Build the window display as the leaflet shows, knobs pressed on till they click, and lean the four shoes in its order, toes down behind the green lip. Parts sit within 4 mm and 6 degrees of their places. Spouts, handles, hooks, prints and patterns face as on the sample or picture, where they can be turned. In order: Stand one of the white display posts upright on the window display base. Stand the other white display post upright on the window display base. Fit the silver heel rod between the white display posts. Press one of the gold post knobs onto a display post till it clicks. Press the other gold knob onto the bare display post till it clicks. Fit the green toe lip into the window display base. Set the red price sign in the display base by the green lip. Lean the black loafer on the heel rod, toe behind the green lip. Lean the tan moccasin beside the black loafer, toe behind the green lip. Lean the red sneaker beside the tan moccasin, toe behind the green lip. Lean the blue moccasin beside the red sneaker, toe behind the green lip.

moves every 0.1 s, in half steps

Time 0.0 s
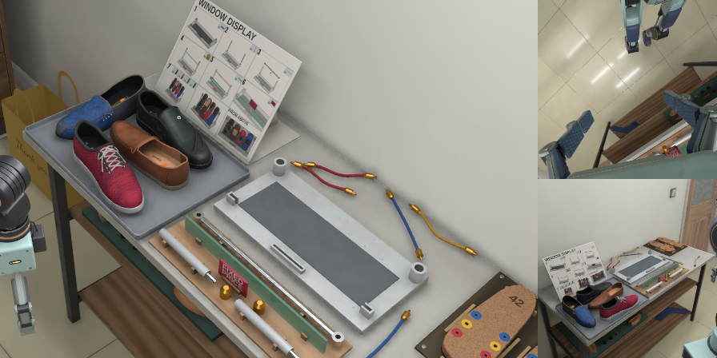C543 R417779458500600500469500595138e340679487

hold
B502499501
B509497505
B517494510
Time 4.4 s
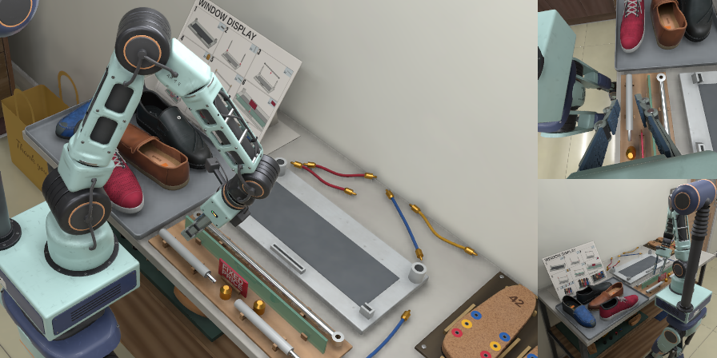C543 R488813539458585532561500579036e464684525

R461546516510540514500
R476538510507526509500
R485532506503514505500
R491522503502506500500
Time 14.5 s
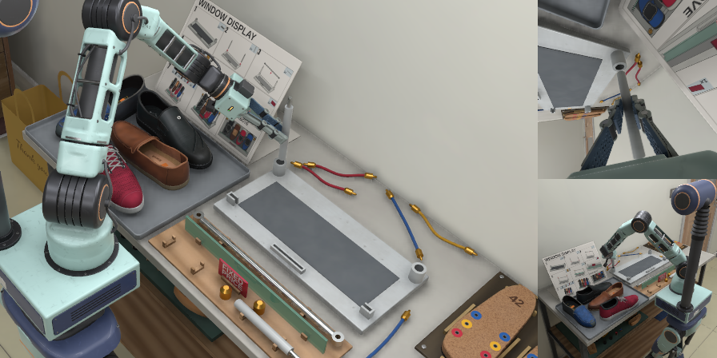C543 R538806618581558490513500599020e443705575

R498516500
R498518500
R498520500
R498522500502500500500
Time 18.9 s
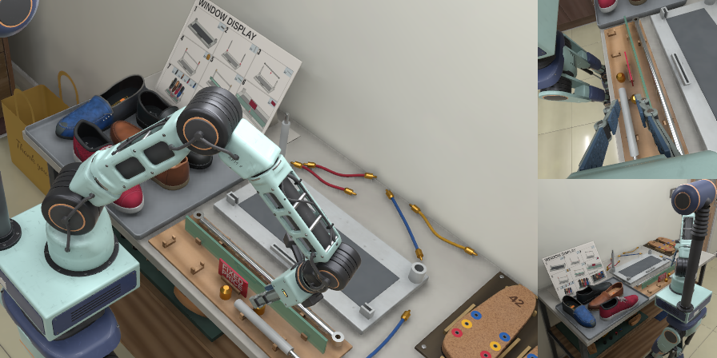C543 R529819497461583541572500569035e495704496

R501526468503502505500
R500518488
R501512496500500500500
R500506500
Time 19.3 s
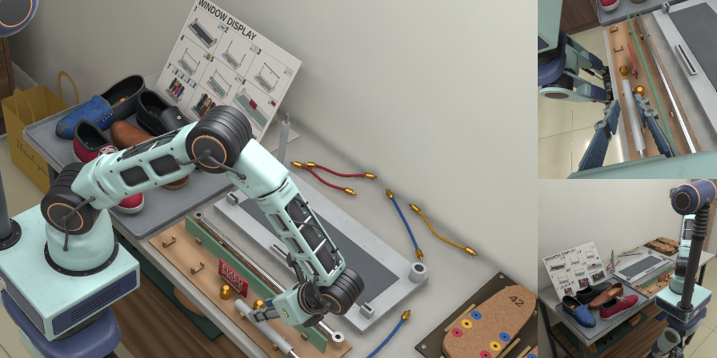C543 R529823492460581543573500569035e499709493

R500504500
hold
hold
hold
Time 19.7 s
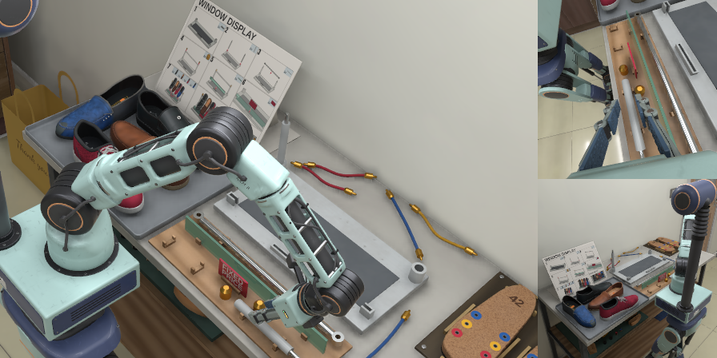C543 R529824492460581543573500569035e499709493

R500506502
R502512502e501504492
R502520502
R502526500500502500500
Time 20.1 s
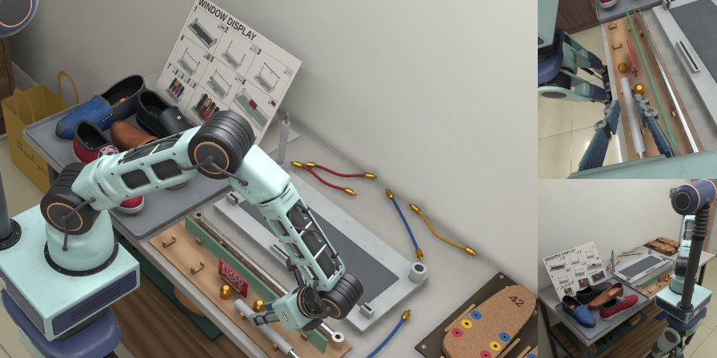C543 R529827493460581543573500568035e500710491

R502532502
R502532500
R500526500
R500520500498500500465
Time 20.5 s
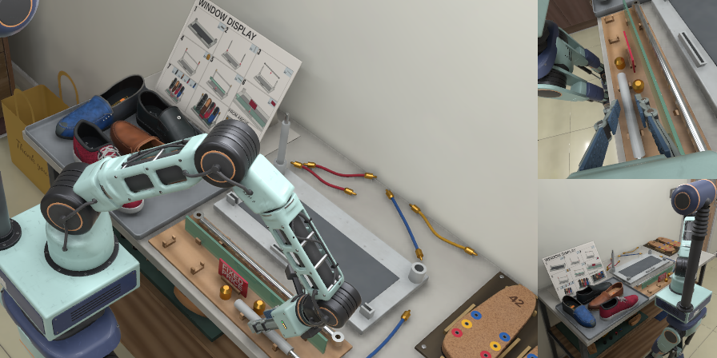C543 R529833493460581543573500568035e502714491

R500512500
R500506500
hold
hold
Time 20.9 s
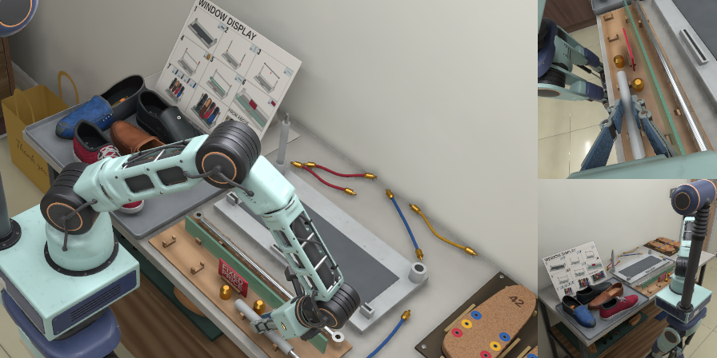C543 R529834493460581543573500568020e503715491

R500494500
R500482500
R502464500498498498500
R506450501497496495500
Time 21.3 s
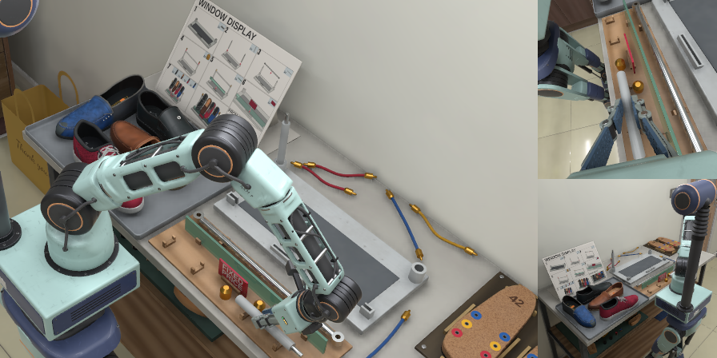C543 R530829493461582542573500569020e501712492

R519442505491490491500
R533442509486482484500
R550446516478474474500
R566452520473470465500
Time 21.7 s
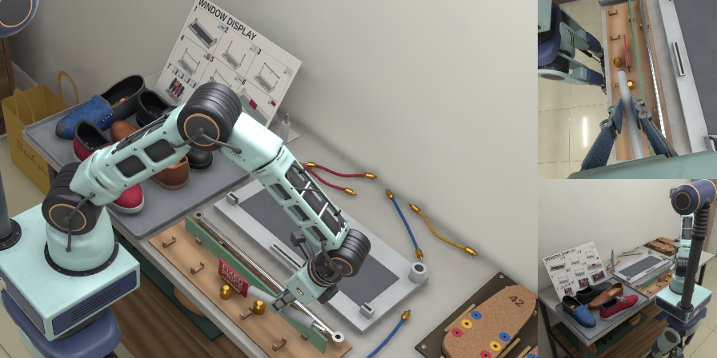C543 R539817495469592524561499579020e494702500

R577456526472466457500
R581460529474464456500
R588464532477462452500
R592468536479462450500
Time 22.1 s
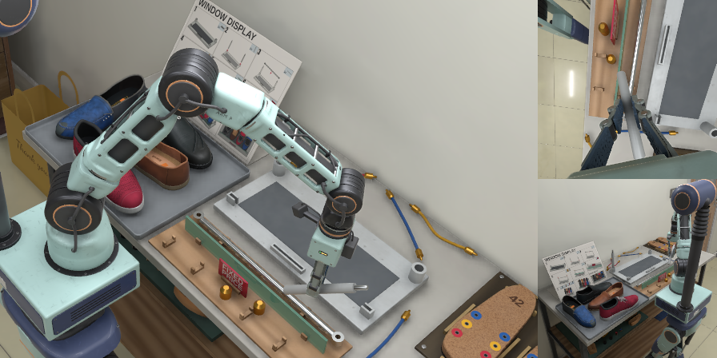C543 R557809502500600501537499593020e484694510

R598472544484462447500
R602474548488462448500
R609478551492462446500
R609484555496464447500
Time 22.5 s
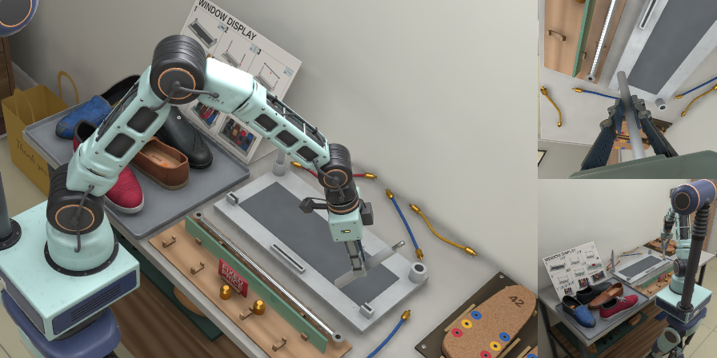C543 R580803512538592498508499600020e480691515

R612490560500464447500
R612492560502464448500
R609496557505466452500
R601500554509468457500
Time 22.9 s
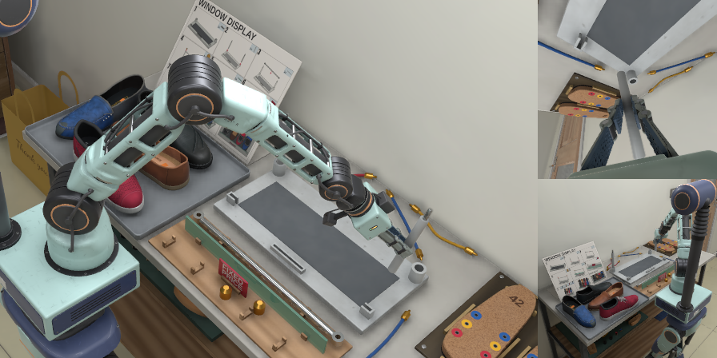C543 R601802524565575511484500599020e487696508

R582504543510476463500
R560508532508482473500
R536514518506488485500
R516518504503496492500
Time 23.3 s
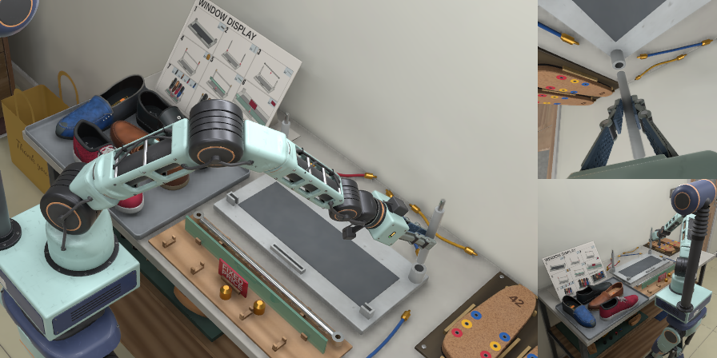C543 R615804532576560524469500595020e497707494

R504514499
R500508500
R500506498
R500506498
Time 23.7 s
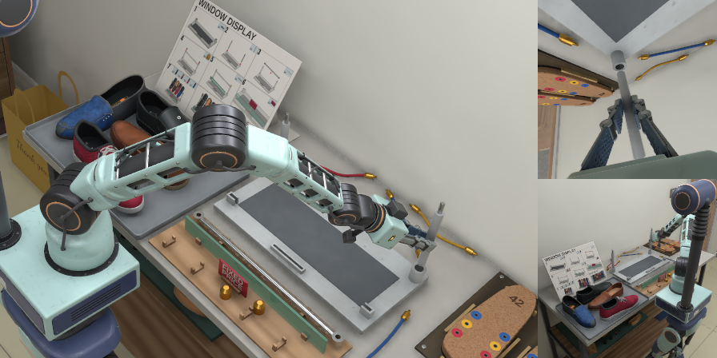C543 R616806532577559525469500595020e498708493

hold
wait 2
R498502500
R498506500
R500510500
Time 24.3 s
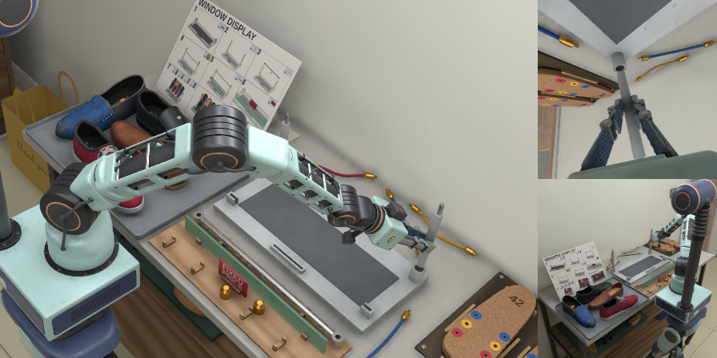C543 R616807532577559525469500595020e499709493

R500514502
R500520502
R498524502
R498528500
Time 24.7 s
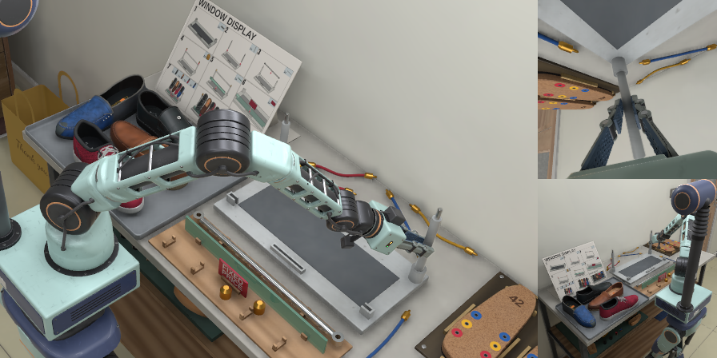C543 R616811532577559525469500595020e501711493

R500530498
R500530500
R500526500
R500516500
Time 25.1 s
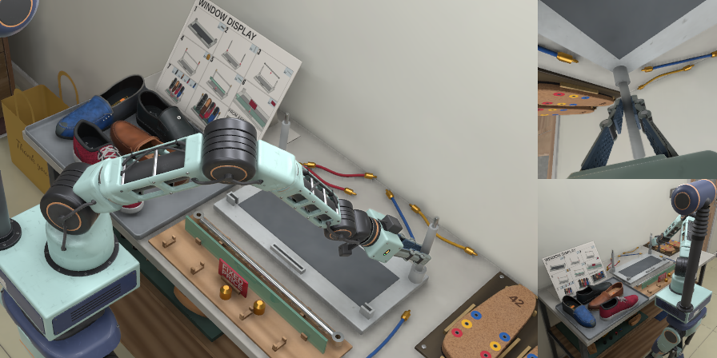C543 R616818532577559525469500595020e504715492

R500510500500500500518
hold
R500502498
hold
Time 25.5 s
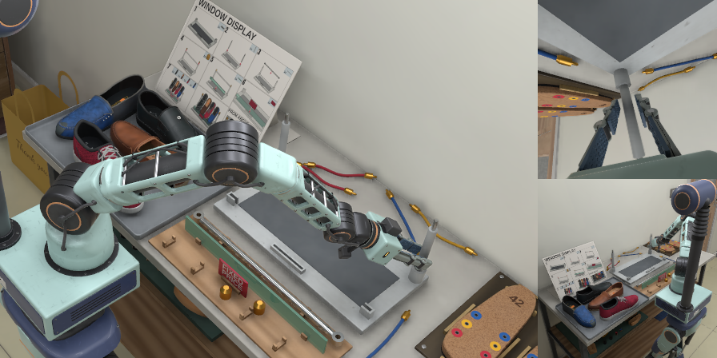C543 R616819532577559525469500595038e504716492

hold
hold
hold
hold
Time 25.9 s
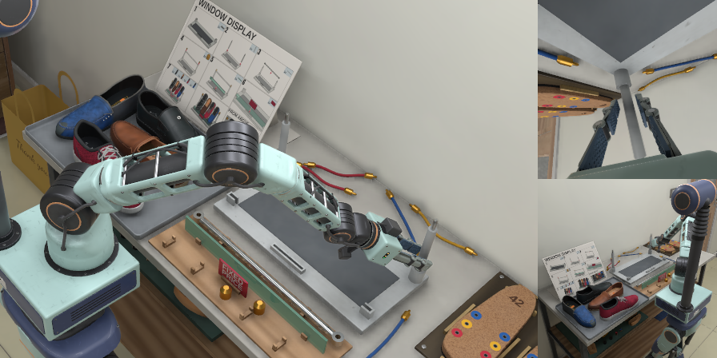C543 R616819532577559525469500595038e504716492

hold
hold
hold
hold
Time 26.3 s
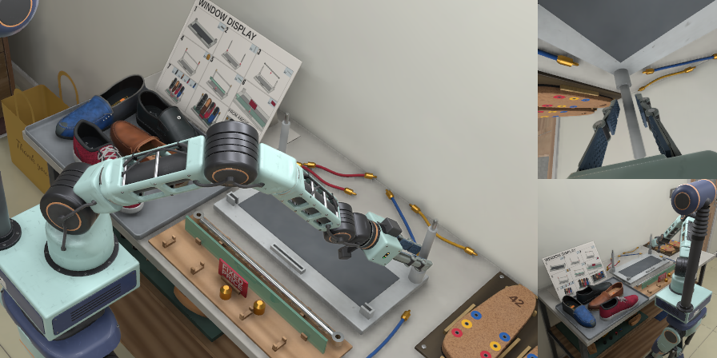C543 R616819532577559525469500595038e504716492

R492496499
R481488495
R467478491502498502500
R451474488501498508500
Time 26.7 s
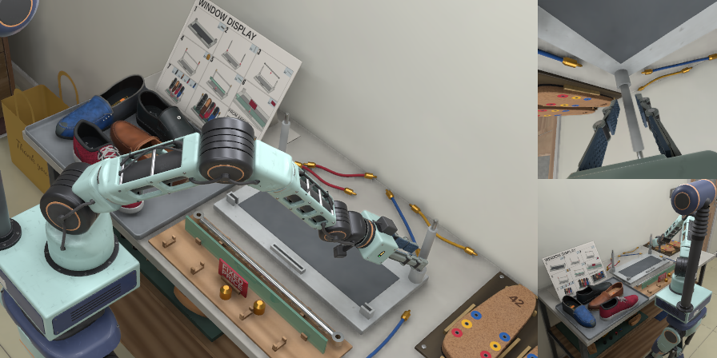C543 R613817531577559525469500595038e501712490

R431476487499500518500
R412480490500502528486
R400492495502508541500
R391504497502514553500
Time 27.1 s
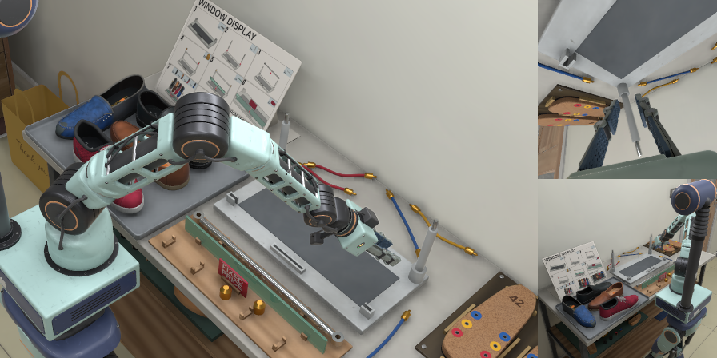C543 R596813529567570524471495595036e489700492

R392512502499524557500
R394512502498534554500e467464584
R398508502498542552500e472476575
R399508499496548550500e478484565
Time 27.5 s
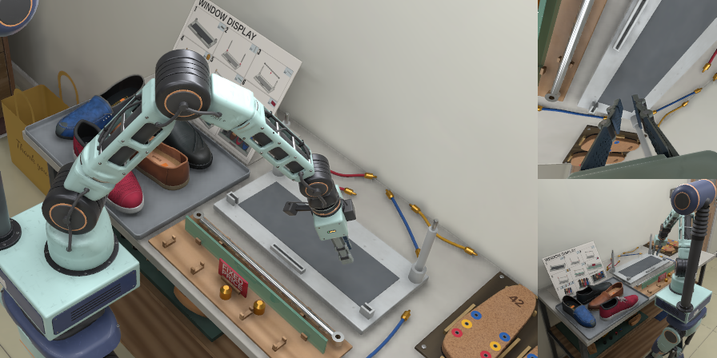C543 R573815529538591514495486599024e481692508

R399508501495552544500
R395510500494556538500
R392510502494560527500
R394510502494560515500
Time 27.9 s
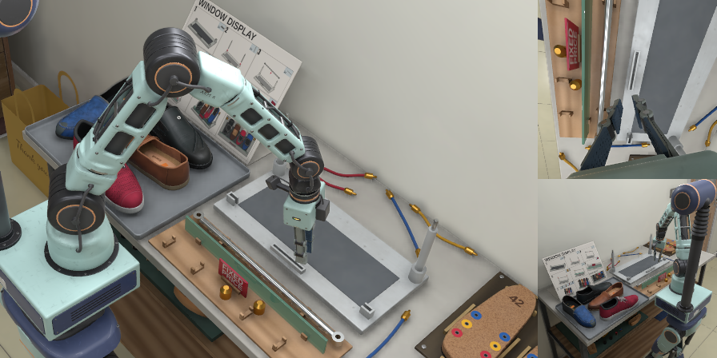C543 R547816529511599501544494590024e475688518

R407514500491552505500
R423520498490544500500
R449524500492530499500
R473524502494516499500
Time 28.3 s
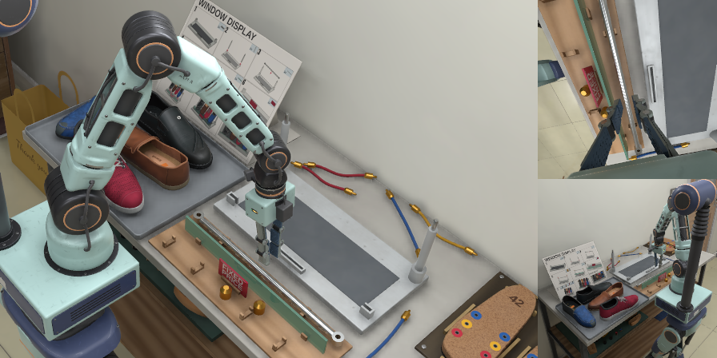C543 R531820530509599492571499571024e467685524

R488518500498508500500
R496510499
R500506500
hold
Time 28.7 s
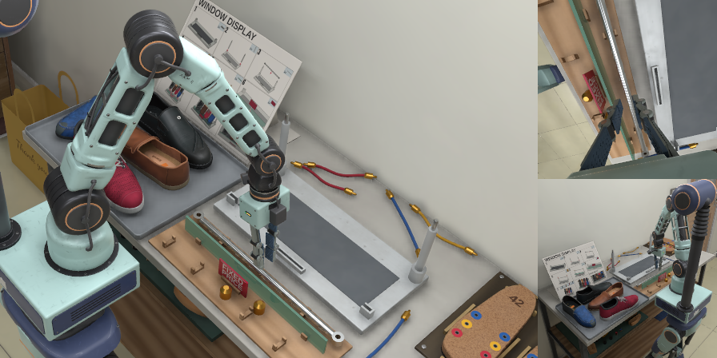C543 R529823529509599490573500568024e468686526

hold
R500500500
hold
hold
R500506500
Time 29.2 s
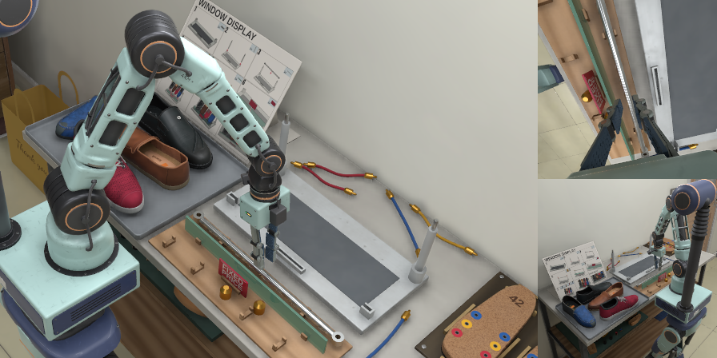C543 R529824530509599491573500568024e468686526

R500512500498500500500
R502520500
R502528502
R500532500
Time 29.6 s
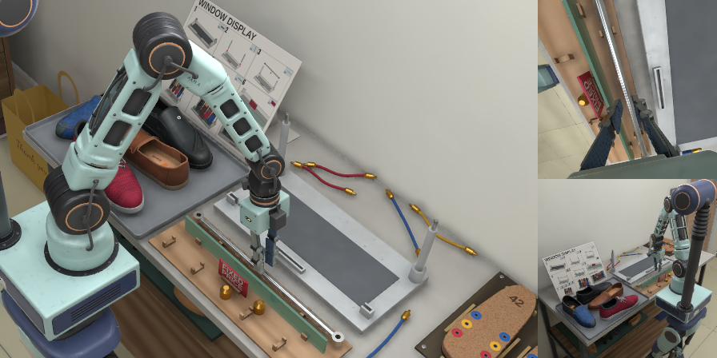C543 R529828530509599490573500568024e472688528

R500532500
R500526500
R500520500500500500476
R500512500
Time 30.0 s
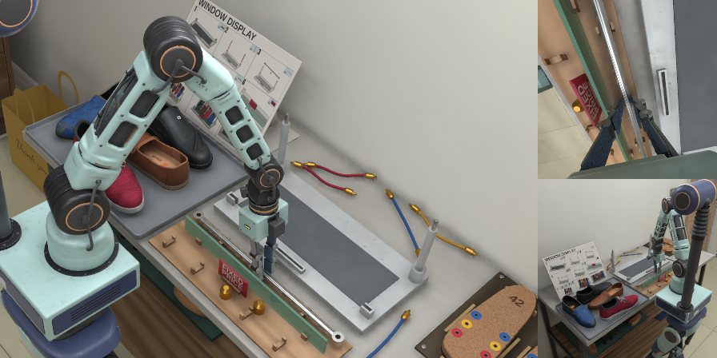C543 R529834530509599489573501568023e476691530

R500506500
hold
R500504500
hold
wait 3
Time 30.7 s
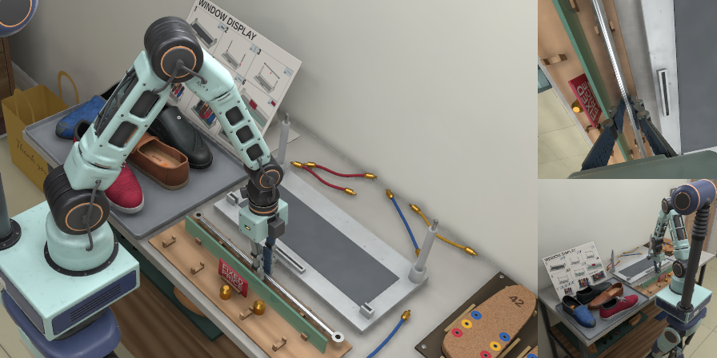C543 R529834530509599489573500568016e476691530

R500494500
R500484500
R500466500
R502448502
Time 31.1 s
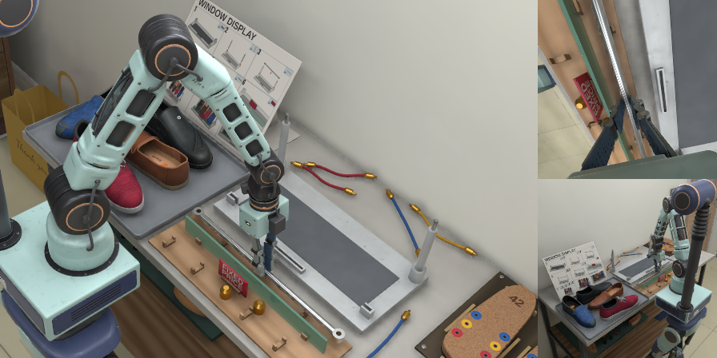C543 R529829530509599490573500568016e474689529

R509432509
R520422517
R532416529
R541414539
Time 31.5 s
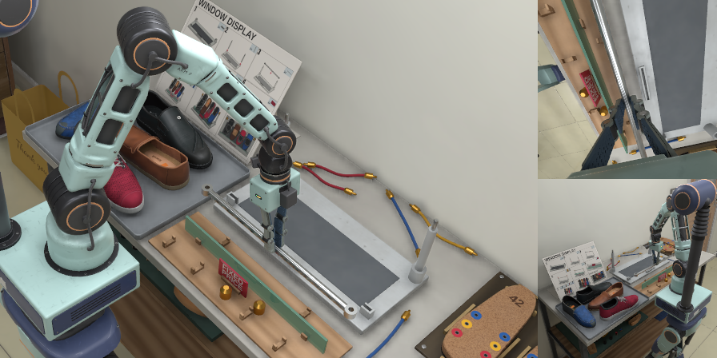C543 R534812535509599490573501568016e465685526

R549416548
R557416553
R560420556500500498500
R563422560
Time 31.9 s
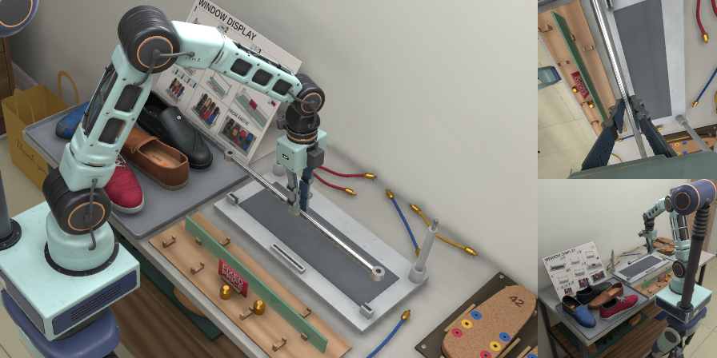C543 R547794546509599490573501568016e466685528

R565430563e537520520
R573436566
R578446569
R579456575
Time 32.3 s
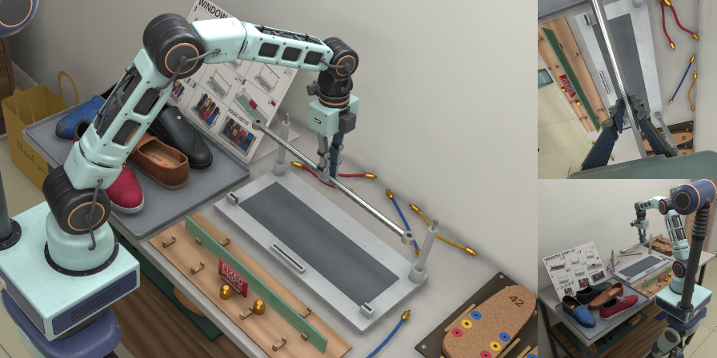C543 R561782559508599489573501568016e476692534

R577468575
R571480566
R558492554
R543504539
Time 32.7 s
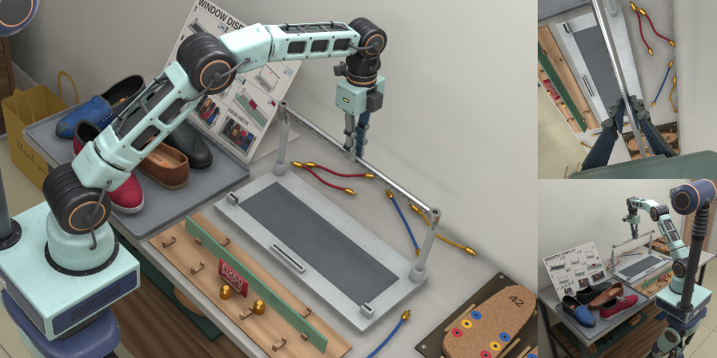C543 R577778574509599489573501568016e490706543

R525510524
R511510510
R502506502
R500504500
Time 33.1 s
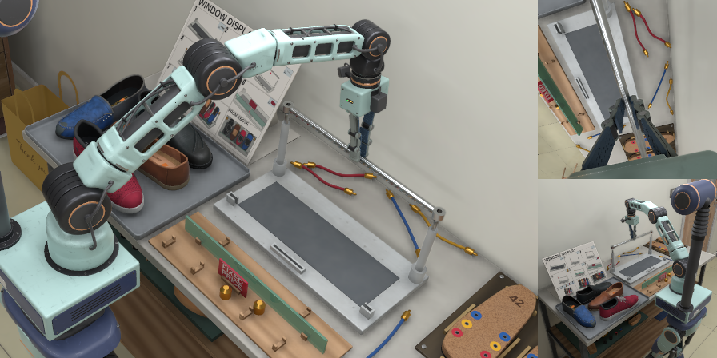C543 R579781576510599490573500568016e493711545

hold
R500500500
hold
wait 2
R498502498
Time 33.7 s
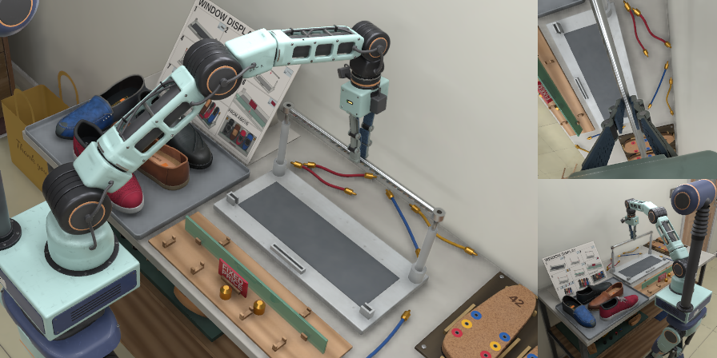C543 R579781577510599490573500568016e494711546

R498506498
R500504498
hold
R500500500
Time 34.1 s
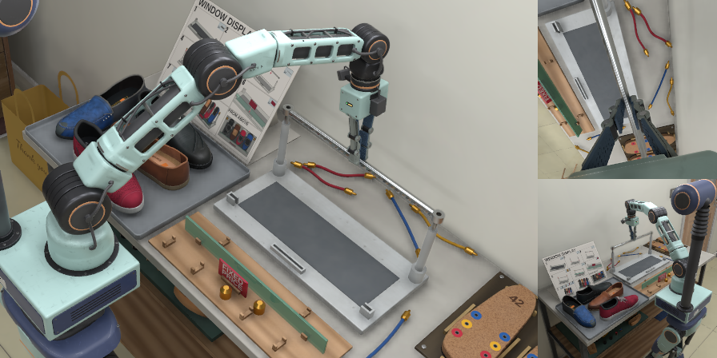C543 R579783576510599490573500568016e493711545

hold
R498498500
hold
hold
R500498500
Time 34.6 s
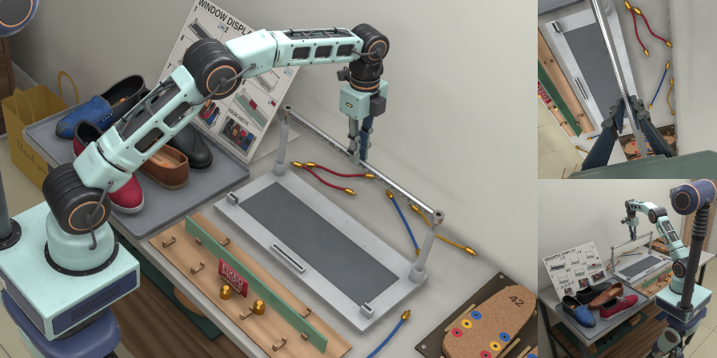C543 R579783576510599490573500568016e493710545

R500502500
R500508500
R498512500498500502500
R498516500
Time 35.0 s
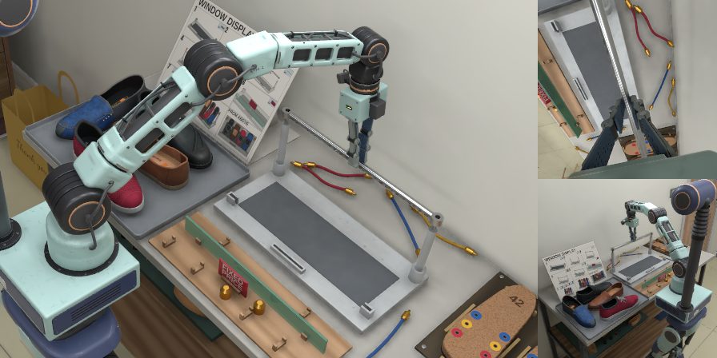C543 R579785576509599489573501568016e494711546

R500518500500500500500
R500518500
R500516500
R498512500
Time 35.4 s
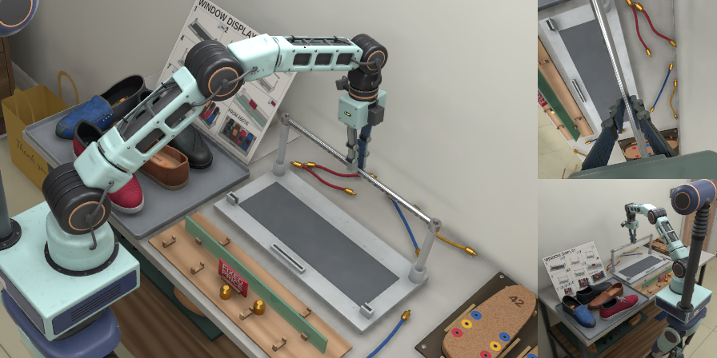C543 R579790576509599489573501568016e494712546

R500504500
R500498500
hold
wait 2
R500500500500500500517
